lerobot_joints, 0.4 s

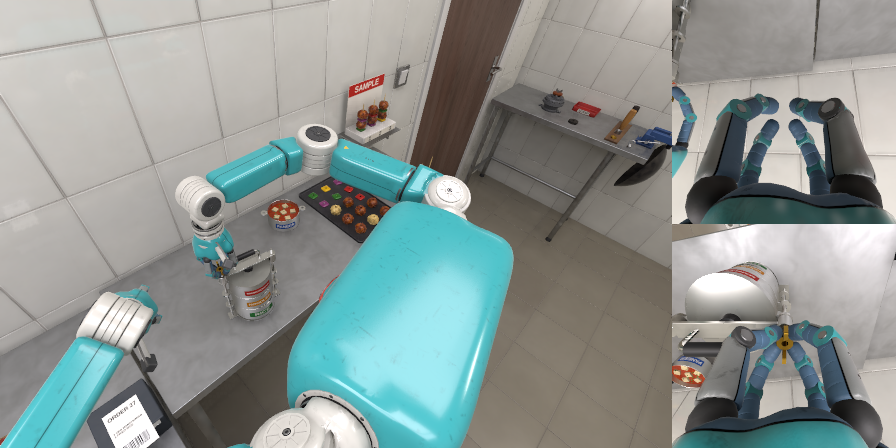R joints 97 19 -73 79 97 -91 59, 431 36 207, -1 1 -100, 93 36 0, 12, tips 0 -11 124, 13 0 123, 0 14 124, -13 0 123. L joints 66 76 -51 132 69 -67 5, 461 220 257, 59 -28 -76, -18 87 -46, 20, tips 0 17 123, 16 0 123, 0 -16 123, -16 0 123. Torso joints 538. Base. Camera -18 346 863, 32 -63 -70, -86 -51 6
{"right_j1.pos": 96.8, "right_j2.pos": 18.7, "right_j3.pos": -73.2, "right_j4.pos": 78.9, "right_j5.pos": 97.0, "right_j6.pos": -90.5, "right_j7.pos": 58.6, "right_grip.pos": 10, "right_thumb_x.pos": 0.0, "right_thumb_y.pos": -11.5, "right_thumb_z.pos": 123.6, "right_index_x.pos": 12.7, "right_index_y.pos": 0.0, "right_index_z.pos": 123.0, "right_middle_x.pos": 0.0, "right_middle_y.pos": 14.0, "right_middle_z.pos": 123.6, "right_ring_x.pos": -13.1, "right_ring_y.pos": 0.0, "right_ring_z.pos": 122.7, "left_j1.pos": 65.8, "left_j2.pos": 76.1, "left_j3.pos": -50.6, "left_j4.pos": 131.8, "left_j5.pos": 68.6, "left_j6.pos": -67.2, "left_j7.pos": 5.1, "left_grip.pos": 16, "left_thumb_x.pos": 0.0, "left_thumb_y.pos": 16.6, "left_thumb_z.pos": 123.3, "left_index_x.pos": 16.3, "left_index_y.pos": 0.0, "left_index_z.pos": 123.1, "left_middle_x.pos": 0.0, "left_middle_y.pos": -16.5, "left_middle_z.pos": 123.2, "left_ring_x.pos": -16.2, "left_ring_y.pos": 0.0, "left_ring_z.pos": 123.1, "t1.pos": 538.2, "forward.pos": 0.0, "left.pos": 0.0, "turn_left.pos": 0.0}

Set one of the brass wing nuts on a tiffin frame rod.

{"right_j1.pos": 95.7, "right_j2.pos": 18.6, "right_j3.pos": -73.8, "right_j4.pos": 79.6, "right_j5.pos": 96.1, "right_j6.pos": -89.6, "right_j7.pos": 58.9, "right_grip.pos": 0, "right_thumb_x.pos": 0.0, "right_thumb_y.pos": -3.4, "right_thumb_z.pos": 119.6, "right_index_x.pos": 2.7, "right_index_y.pos": 2.0, "right_index_z.pos": 118.0, "right_middle_x.pos": 1.0, "right_middle_y.pos": 2.2, "right_middle_z.pos": 118.3, "right_ring_x.pos": -4.1, "right_ring_y.pos": 2.0, "right_ring_z.pos": 117.8, "left_j1.pos": 65.8, "left_j2.pos": 76.1, "left_j3.pos": -50.6, "left_j4.pos": 131.8, "left_j5.pos": 68.6, "left_j6.pos": -67.2, "left_j7.pos": 5.1, "left_grip.pos": 15, "left_thumb_x.pos": 0.0, "left_thumb_y.pos": 16.6, "left_thumb_z.pos": 123.3, "left_index_x.pos": 16.2, "left_index_y.pos": 0.0, "left_index_z.pos": 123.6, "left_middle_x.pos": 0.0, "left_middle_y.pos": -16.2, "left_middle_z.pos": 123.5, "left_ring_x.pos": -16.4, "left_ring_y.pos": 0.0, "left_ring_z.pos": 123.5, "t1.pos": 538.2, "forward.pos": -0.1, "left.pos": 0.0, "turn_left.pos": 0.0}
